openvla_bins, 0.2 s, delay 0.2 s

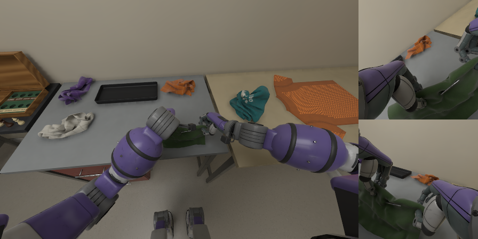R 100 39 548, -46 44 77, -20 -90 39, 0, tips 17 37 107, 21 50 108, 6 45 63, -10 43 56. L -36 31 539, 0 56 83, 8 82 -56, 9, tips 15 -22 124, 22 -47 124, 4 -46 125, -12 -47 122. Base. Head -5 55. Camera 1342, 0 -57 -82

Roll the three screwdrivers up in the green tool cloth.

127 121 124 126 129 128 0 128 128 128 128 128 128 128 128 128 128 128 128 128 121 124 130 128 128 0 128 128 128 128 128 128 128 128 128 128 128 128 128 128 128 128 128
